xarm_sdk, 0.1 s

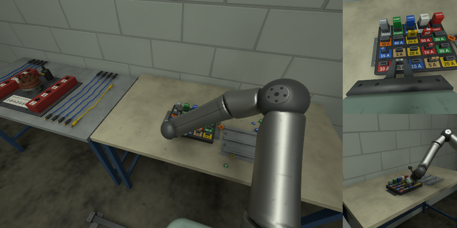R 527 281 62, 70 -1 -71, -1 -100 0, 18. Base. Camera 10 173 689, 67 20 -71, 28 -96 0
arm.set_servo_cartesian([527.0, 281.3, 62.4, -179.9, -44.7, -0.7])
arm.set_gripper_position(137)
base.move(0.0, 0.0, 0.0)

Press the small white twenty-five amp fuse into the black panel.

arm.set_servo_cartesian([527.0, 281.3, 52.4, -180.0, -44.5, -0.6])
arm.set_gripper_position(0)
base.move(0.0, -0.1, 0.0)
